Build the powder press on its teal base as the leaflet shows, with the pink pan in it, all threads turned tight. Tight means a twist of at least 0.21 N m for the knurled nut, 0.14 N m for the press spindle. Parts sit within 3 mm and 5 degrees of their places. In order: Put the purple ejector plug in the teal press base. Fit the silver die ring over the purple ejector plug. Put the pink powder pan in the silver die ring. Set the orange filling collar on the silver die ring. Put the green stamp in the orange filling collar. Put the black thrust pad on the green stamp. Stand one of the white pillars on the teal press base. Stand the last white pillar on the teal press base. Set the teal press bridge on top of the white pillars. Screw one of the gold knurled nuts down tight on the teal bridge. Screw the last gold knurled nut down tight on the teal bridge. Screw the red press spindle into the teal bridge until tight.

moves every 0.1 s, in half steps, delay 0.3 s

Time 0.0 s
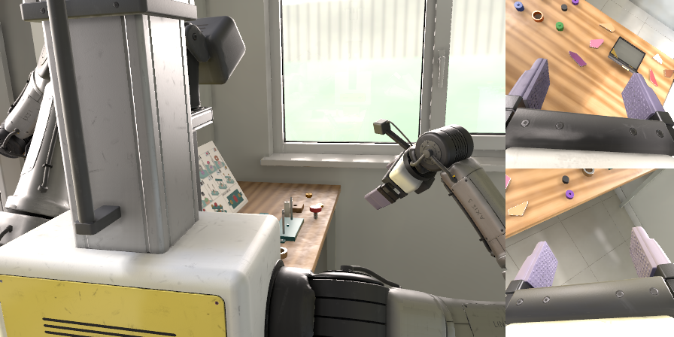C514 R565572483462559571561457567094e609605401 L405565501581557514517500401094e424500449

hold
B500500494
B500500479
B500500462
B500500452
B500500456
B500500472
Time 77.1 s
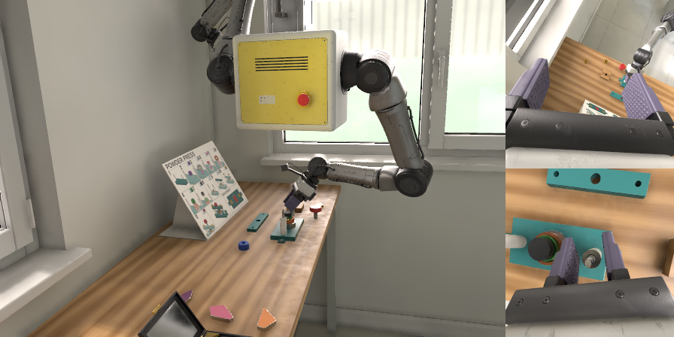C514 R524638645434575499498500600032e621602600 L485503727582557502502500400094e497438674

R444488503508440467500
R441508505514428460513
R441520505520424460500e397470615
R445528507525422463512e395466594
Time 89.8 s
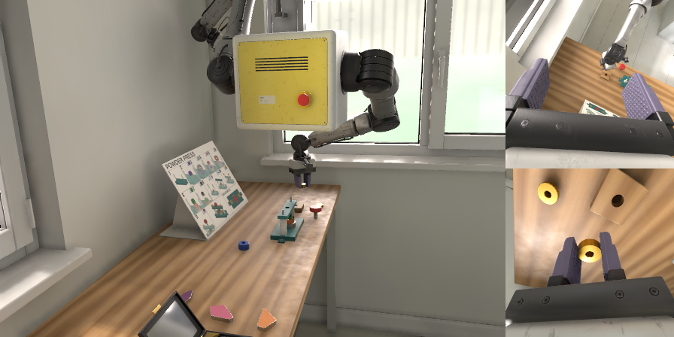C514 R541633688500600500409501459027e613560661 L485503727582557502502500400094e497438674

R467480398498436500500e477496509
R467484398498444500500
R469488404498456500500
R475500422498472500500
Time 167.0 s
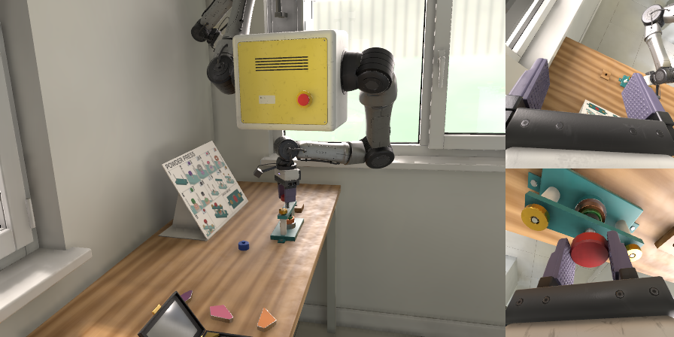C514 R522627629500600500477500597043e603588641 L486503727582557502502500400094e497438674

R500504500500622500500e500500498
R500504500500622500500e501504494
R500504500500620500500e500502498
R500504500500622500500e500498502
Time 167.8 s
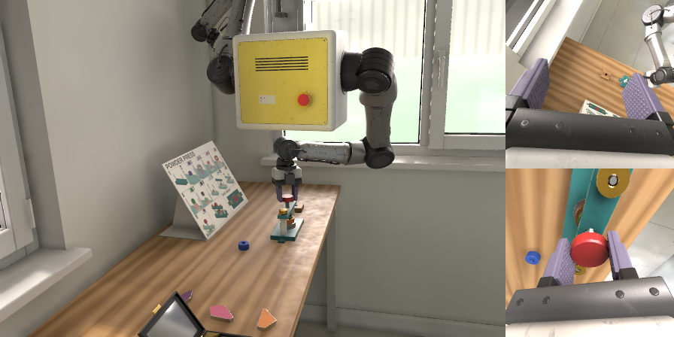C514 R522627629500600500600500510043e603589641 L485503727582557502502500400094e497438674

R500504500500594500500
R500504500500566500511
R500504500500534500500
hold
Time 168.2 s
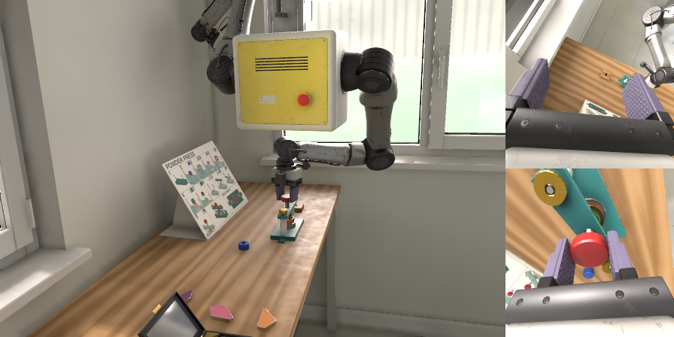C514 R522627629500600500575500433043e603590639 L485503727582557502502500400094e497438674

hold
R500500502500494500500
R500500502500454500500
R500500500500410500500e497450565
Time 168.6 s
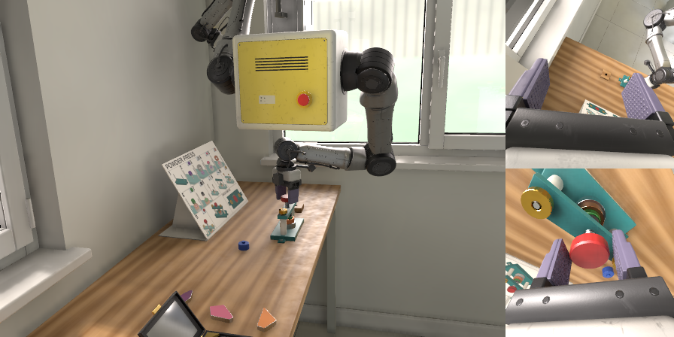C514 R522628629500600500559500419054e603593634 L485503727582557502502500400094e497438674

R500498502500384500500
R500498500498380500500
R500500500498380500500
R500500500500380500500e478428567
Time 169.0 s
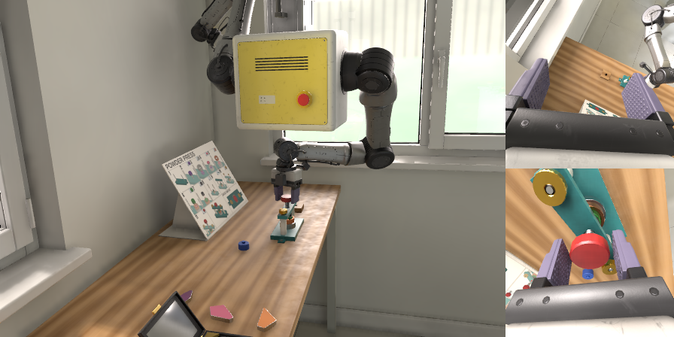C514 R522628629500600501587500450054e603589640 L485503727582557502502500400094e497438674

R500500500500380500500
R500500500500380500500
R500500500498380500500
R500498500498380500500e473448535
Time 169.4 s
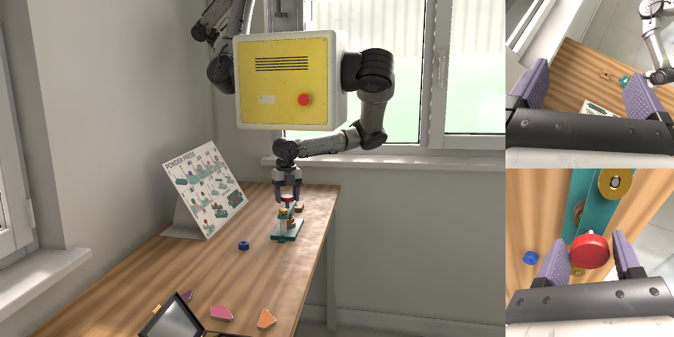C514 R522628629500600501594500533054e599575655 L486503727582557502502500400094e497438674

R500498500498380500500e488476516
R500500498498380500500e502500500
R500500500500380502500e505504497
R500500502500380502500e502502499
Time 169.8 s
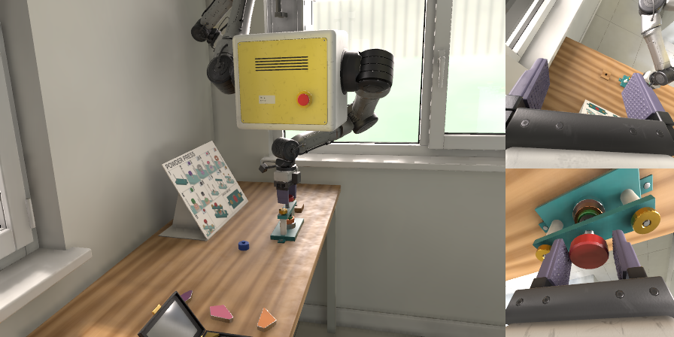C514 R522627629500600500538500593054e593561665 L485503727582557502502500400094e497438674

R500500500500380500500e500498502
R500500500500380500500e495494503
R500500500500380500500e495494503
R500500502500380500500e502502499
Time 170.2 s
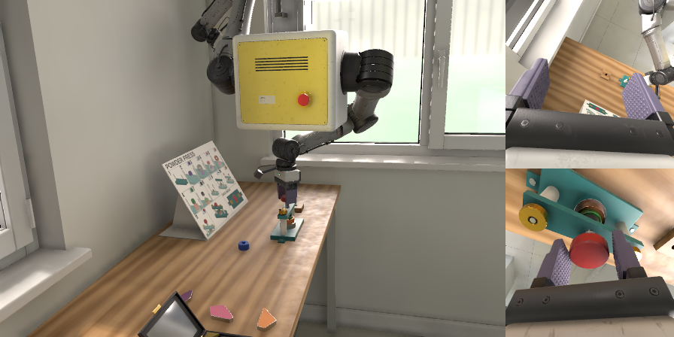C514 R522627629500600500455500589054e593561665 L485503727582557502502500400094e497438674

R500500500500380500500e503506497
R500500500500380500500e500500500
R500500500500378500500e498498501
R500500500500378500500e498498501
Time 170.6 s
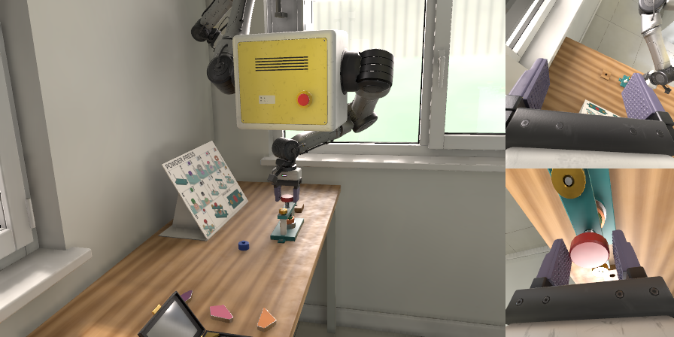C514 R522627629500600500403500525054e592561665 L485503727582557502502500400094e497438674

R500500498500380500500e500500500
R500500500500380500500e503504497
R500500500500380500500e503506497
R500500500500384500500e495492505
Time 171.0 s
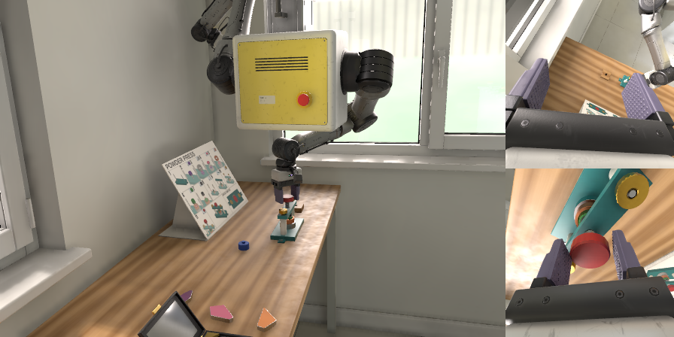C514 R522628629500600500418500443054e592560666 L485503727582557502502500400094e497438674

R500500500500408500500e495492505
R500500502500436500480e498496501
R500502500500468500500
hold
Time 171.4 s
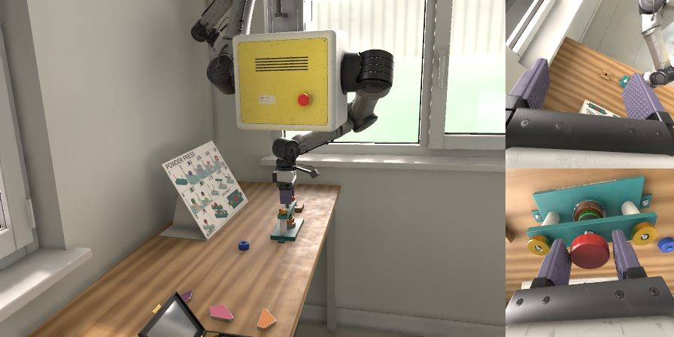C514 R522627629500600500486500401054e592560666 L485503727582557502502500400094e497438674

R500500500
R500500500500500500500
hold
hold
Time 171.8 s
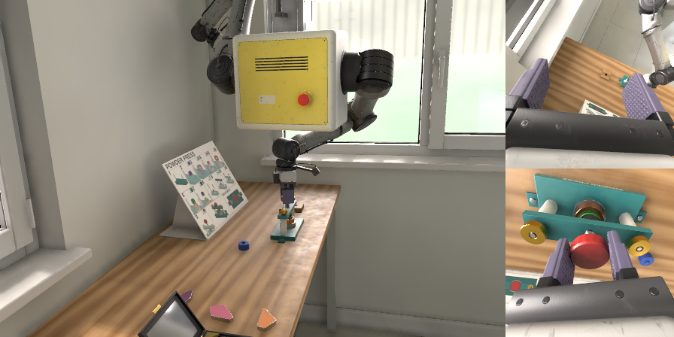C514 R522628629500600500507500400043e592560666 L485503727582557502502500400094e497438674

hold
R500500500500548500500
R500500500500596500500e532560462
R500500502500620500500
R500500502500620500500e534574444
R500500502500620500500
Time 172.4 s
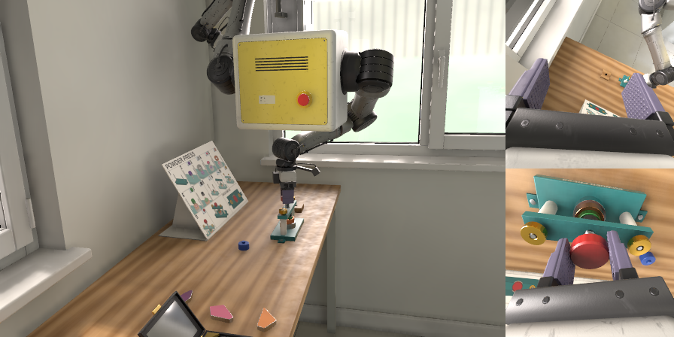C514 R522628629500600500496500400043e593561665 L485503727582557502502500400094e497438674

R500500502500620500500e526570434
R500500502500620500500
R500500502500620502500
R500500502500620502500e510542451
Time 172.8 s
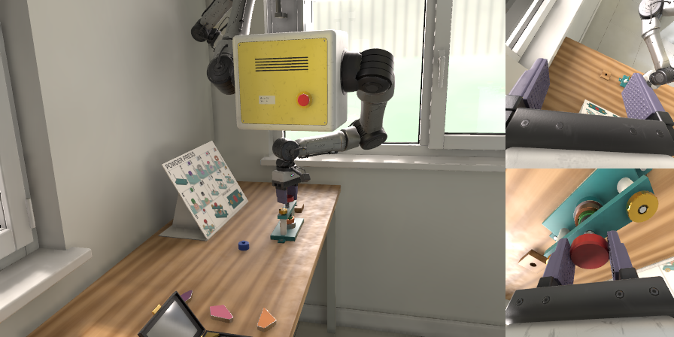C514 R522628629500600500422501437043e600576654 L485503727582557502502500400094e497438674

R500500502500620500500e504520474
R500500502500620500500e501506494
R500500502502620500500e501502496
R500500502502620500500e500502500
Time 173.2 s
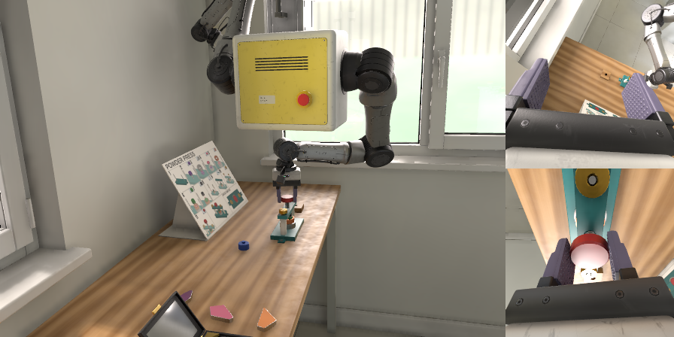C514 R522628629500600500402500517043e603588641 L485503727582557502502500400094e497438674

R500500502500620500500e501496504
R500500502500620500500e501500502
R500500502502620500500e500498500
R500500502502620500500e501502496
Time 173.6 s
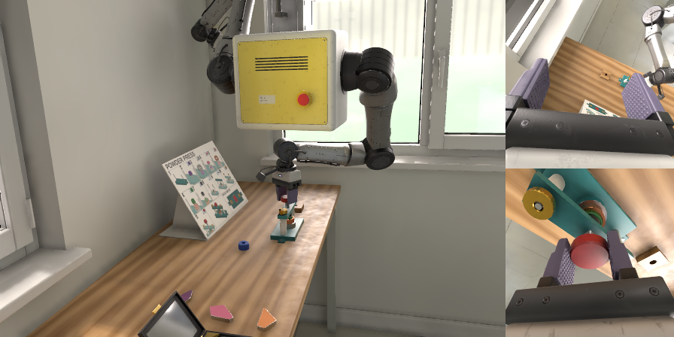C514 R522628629500600500448500585043e603589640 L485503727582557502502500400094e497438674

R500500502500620500500e500500500
R500500500500622500500e499498506
R500500500500620498500e500500502
R500500500500620498500e498500500
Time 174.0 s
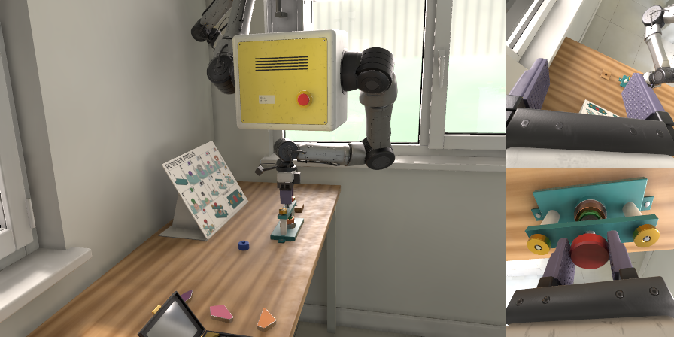C514 R522628629500600500530500595043e603589640 L485503727582557502502500400094e497438674

R500500500500620498500e500498502
R500500500500620498500e500500500
R500500500500620498500e500500502
R500500500500620498500e499504498
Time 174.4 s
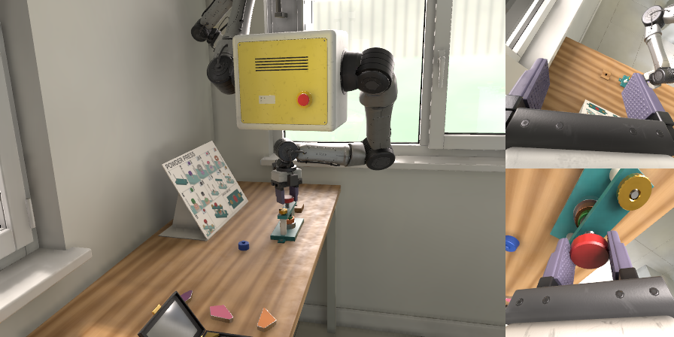C514 R522628629500600500592500540043e603589640 L485503727582557502502500400094e497438674

R500500500500616498500e499512485
R500500500500594498500
R500500500500564500511
R500500500500532500500
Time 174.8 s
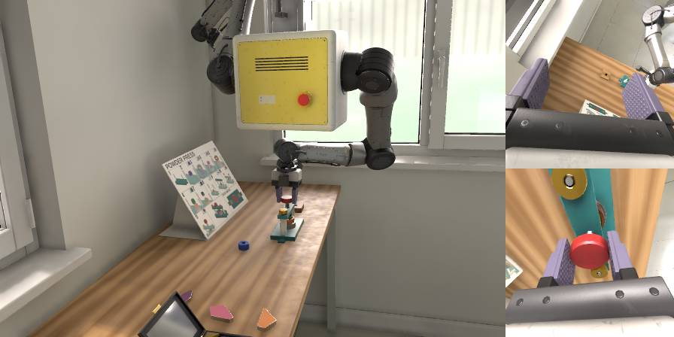C514 R522628629500600500590500457043e603590639 L485503727582557502502500400094e497438674

hold
hold
R500500500498500500500
hold
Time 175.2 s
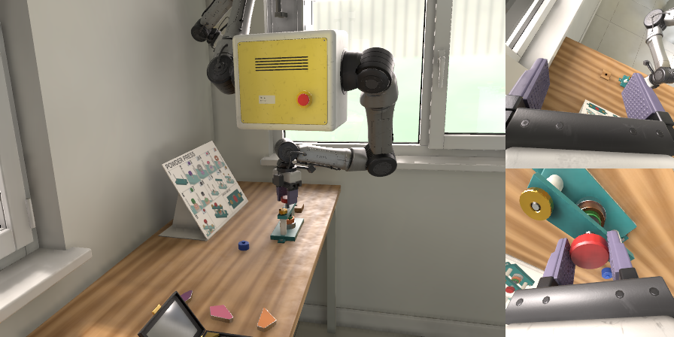C514 R522629629500600500559501419043e603594633 L485503727582557502502500400094e497438674

R500500500500492500500
R500500500502452500500e499474539
R500500500500410500500
R500500502500386500500
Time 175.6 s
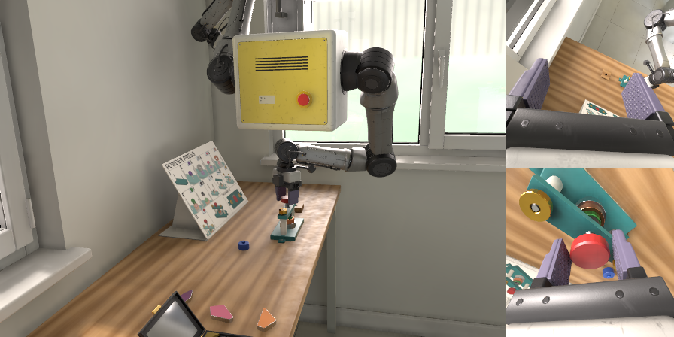C514 R522629629500600500559500419054e603594633 L485503727582557502502500400094e497438674

R500500500500380500500
R500500500500380500500e482428574
R500498500498380500500
R500498502498380500500
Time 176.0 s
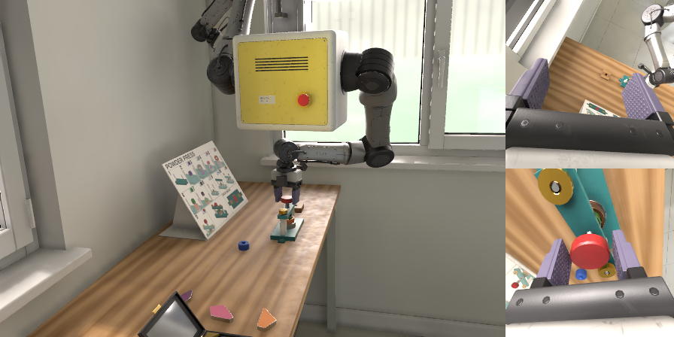C514 R522629629500600500591500460054e602586644 L485503727582557502502500400094e497438674

R500500500500380500500
R500500500500380500500e463426553
R500500500500380500500e473448535
R500500500498380500500e489478514
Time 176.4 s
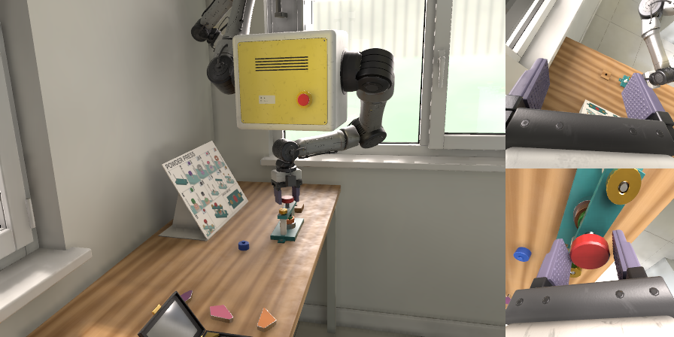C514 R522628629500600500590500543054e598572658 L485503727582557502502500400094e497438674

R500500498498380500500e502502499
R500500500500380500500e502504499
R500500502500380500500e502500500
R500500500500380500500e500496502
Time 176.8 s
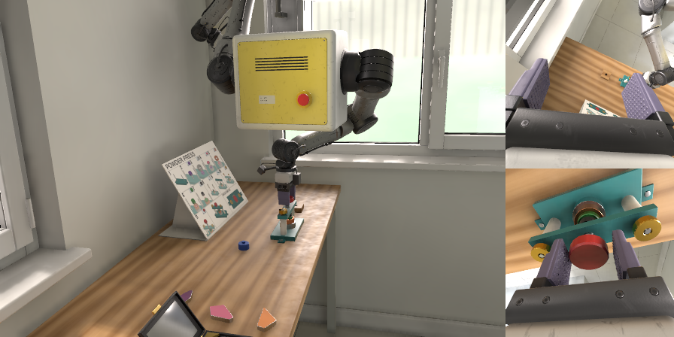C514 R522629629500600500527500596054e593562665 L485503727582557502502500400094e497438674

R500498500500380500500e497494503
R500500500500380500500e502502499
R500500500498380500500e502504499
R500500500498380500500e500500500
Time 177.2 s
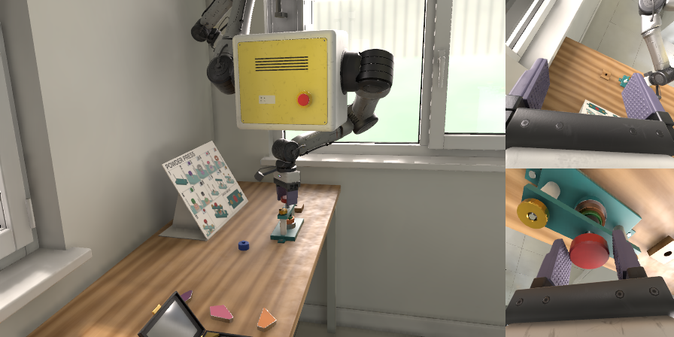C514 R522629629500600500446500584054e593562665 L485503727582557502502500400094e497438674

R500500500500380500500e497494503
R500500500500380500500e500500500
R500500500500378500500e502504499
R500500500500380500500e502504499
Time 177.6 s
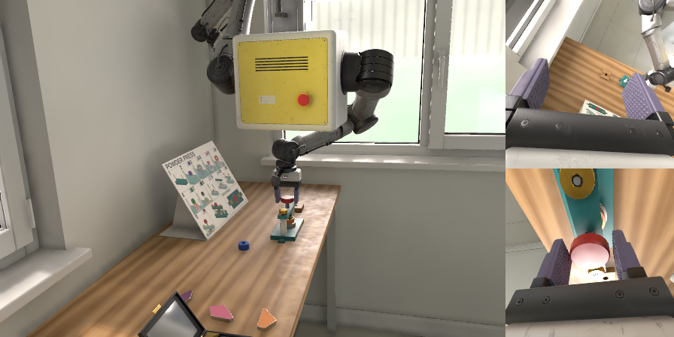C514 R522629629500600500401500514054e593562665 L485503727582557502502500400094e497438674

R500498500500380500500e500498500
R500500500500380500500e500498502
R500500500500384500500e492486508
R500500500500406500500e495492505
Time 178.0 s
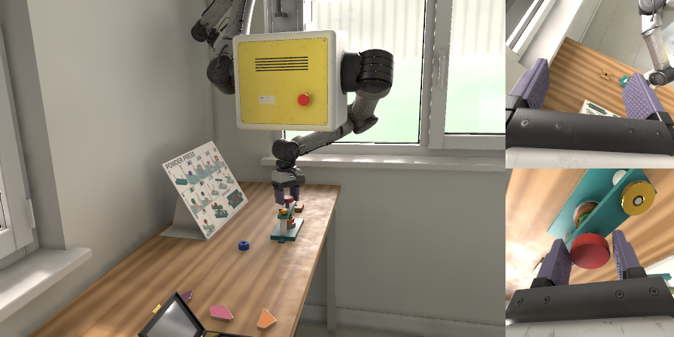C514 R522629629500600500424500435054e593562665 L485503727582557502502500400094e497438674

R500500500500436500480e498496501
R500502498498468500500
R500500500
R500500502500498500500
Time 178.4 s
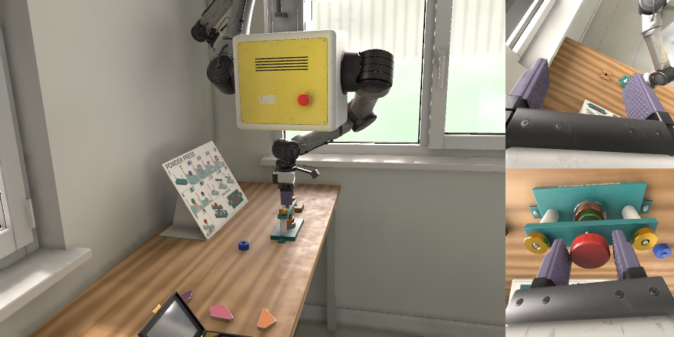C514 R522628629500600501492501400054e592560666 L485503727582557502502500400094e497438674

hold
hold
hold
hold
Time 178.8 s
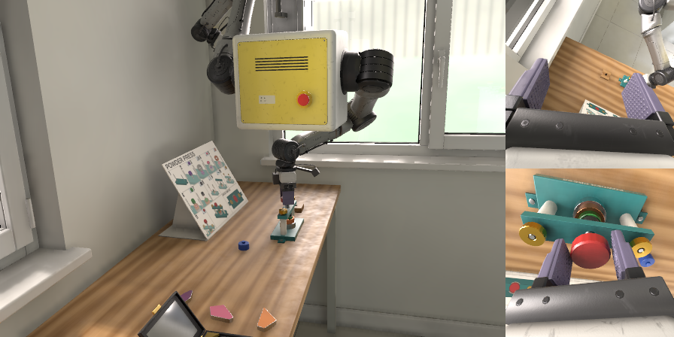C514 R522628629500600500507500400047e592560666 L485503727582557502502500400094e497438674

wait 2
R500500500500548500500
R500500500500596500500e534560461
R500500500500620500500
R500500502500620500500e536574443
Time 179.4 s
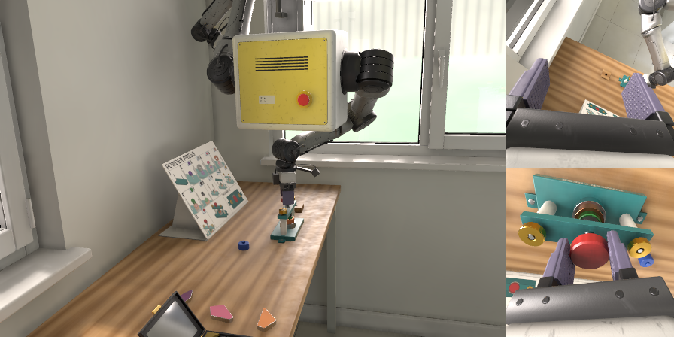C514 R522629629500600500507500400042e592560666 L485503727582557502502500400094e497438674

R500500502500620500500
R500500502500620500500e526572434
R500500502500620500500
R500500502500620500500
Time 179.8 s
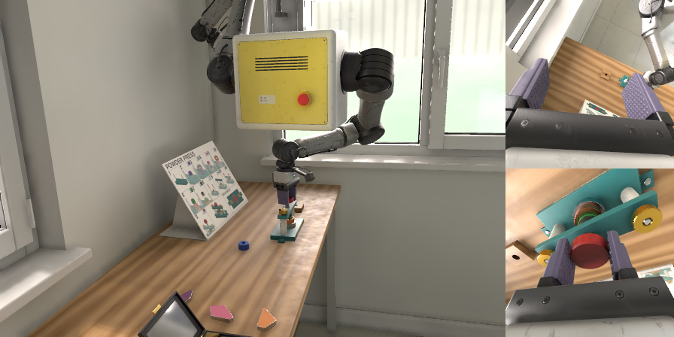C514 R522629629500600500437500422042e598573657 L485503727582557502502500400094e497438674

R500500502500620500500e509544447
R500500502500620500500e505522472
R500500502500620500500e502508490
R500500502502620500500e501504496
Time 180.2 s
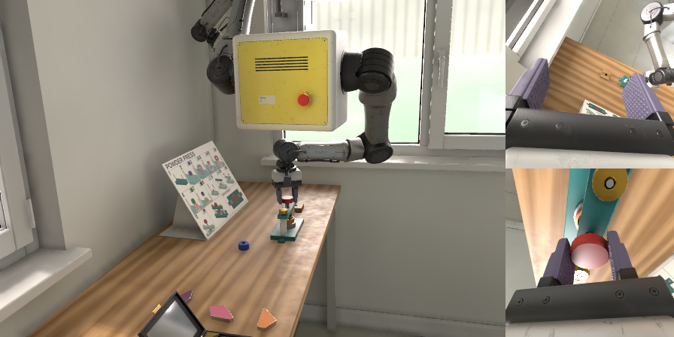C514 R522629629500600500400500496042e603586643 L485503727582557502502500400094e497438674

R500500502502620500500e500498502
R500500502500620500500e500498502
R500500502500620500500e500500502
R500500502500620500500e500502498
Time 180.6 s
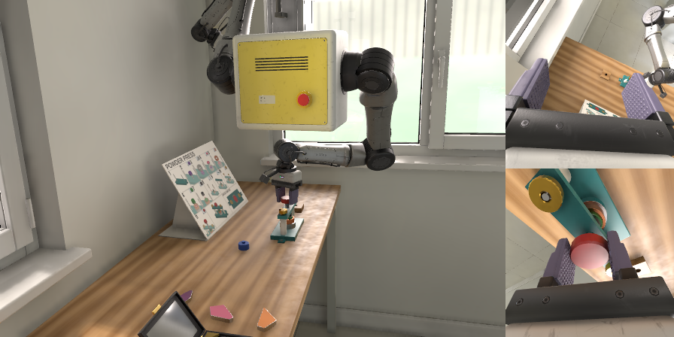C514 R522629629500600500431500573042e603590639 L485503727582557502502500400094e497438674

R500500502500620500500e500502498
R500500502500620498500e500498502
R500500502500620498500e500500500
R500502502500620500500e500500500
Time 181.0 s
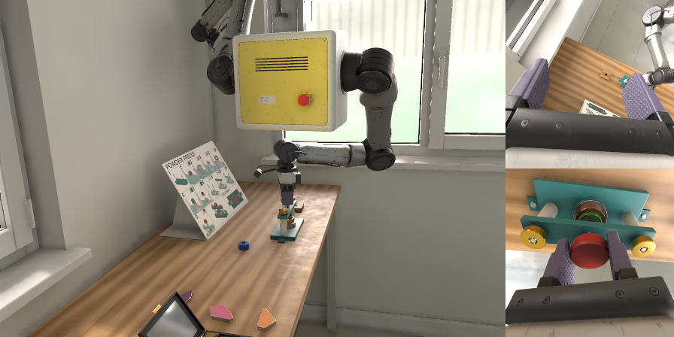C514 R522629629500600500509500600042e603590639 L485503727582557502502500400094e497438674

R500502502502622500500e499496504
R500502502500622498500e500500502
R500502502500620498500e500500500
R500502502500620498500e499504496
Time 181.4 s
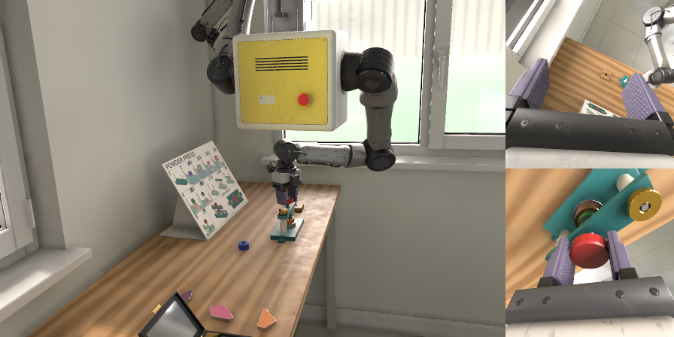C514 R522629629500600500581500559042e603590639 L486503727582557502502500400094e497438674

R500502502500620498500e499502498
R500502502500616498500e498510489
R500500502500592498500
R500500502500564500511
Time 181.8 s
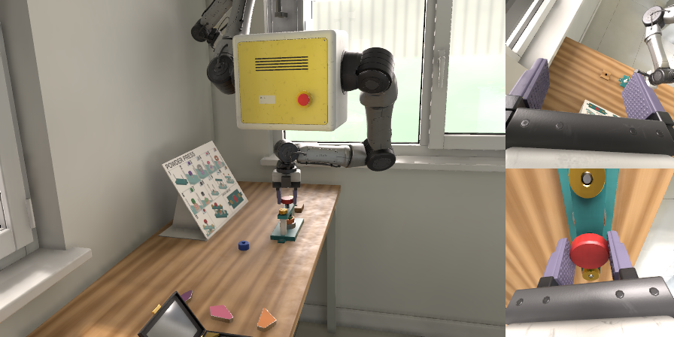C514 R522629629500600500597500477042e603590638 L486503727582557502502500400094e497438674

R500500502500534500500
hold
hold
hold
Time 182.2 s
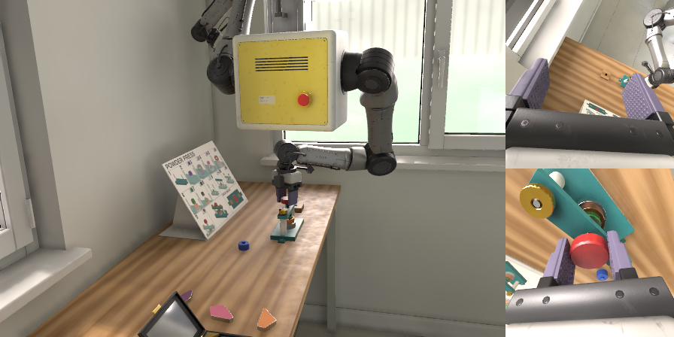C514 R522629629500600500563500422042e603594634 L485503727582557502502500400094e497438674

hold
R500500498500492500500
R500500498500452500500e499474539
R500500500500408500500
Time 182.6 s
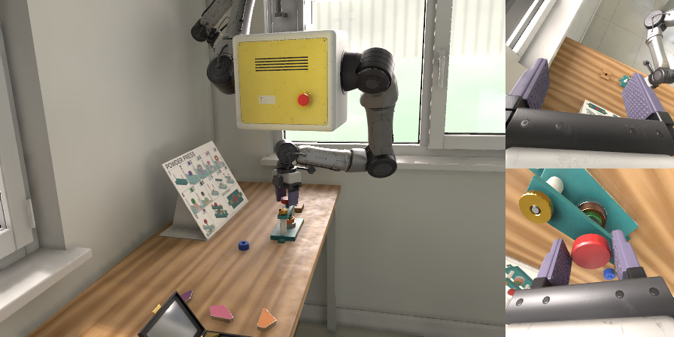C514 R522629630500600500558500419053e603594633 L485503727582557502502500400094e497438674

R500500502500384500500
R500500500500380500500e486434575
R500500498500380500500
R502500500500382500500
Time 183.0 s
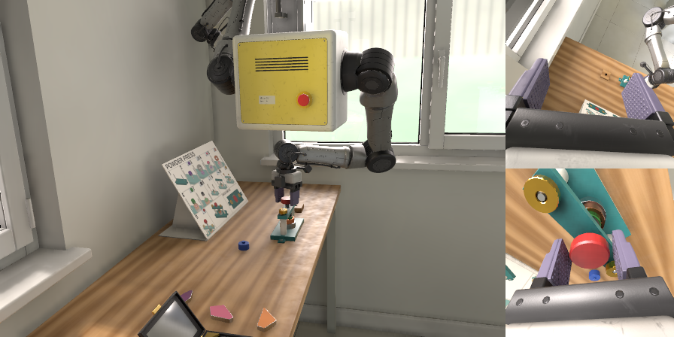C514 R522629629500600500581500441053e603590639 L485503727582557502502500400094e497438674

R500500500498380500500e471428563
R500500500498380500500
R500498502500380500500
R502500500500382500500e474452533
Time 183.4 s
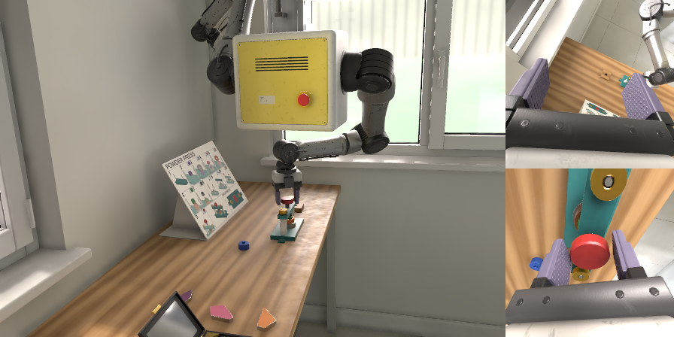C514 R522630629500600501597500523053e600576654 L485503727582557502502500400094e497438674

R500500500500380500500e489480512
R500500498498380500500e500500500
R500500498498380500500e500502498
R500500500500380500500e500498502
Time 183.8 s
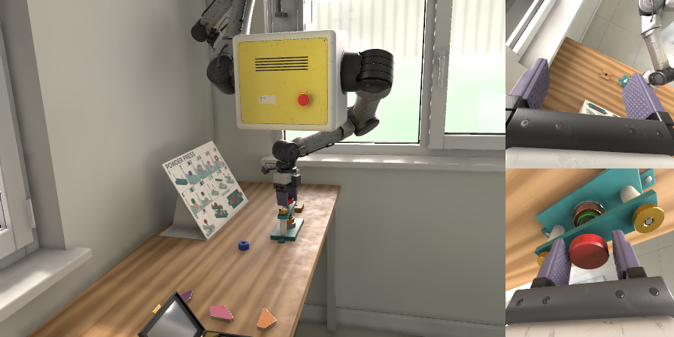C514 R522630629500600501547500588053e593563664 L485503727582557502502500400094e497438674

R500498502500380500500e502502499
R500500500500380500500e502504499
R500500500500380500500e500500500
R500500500500380500500e497494503
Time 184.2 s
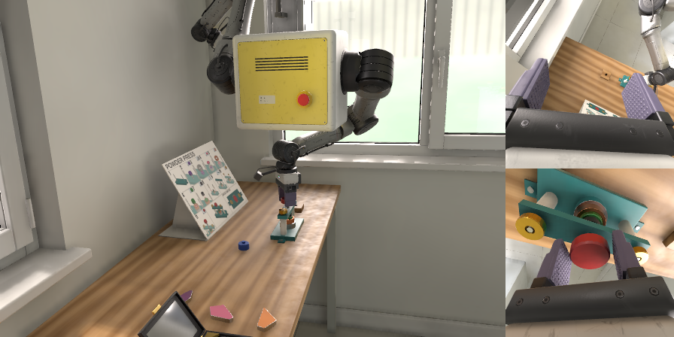C514 R522630629500600500465500594053e593562664 L485503727582557502502500400094e497438674

R500500500500380500500e500502498
R500500500500380500500e502504499
R500500500498380500500e500498502
R500500500500378500500e495494503
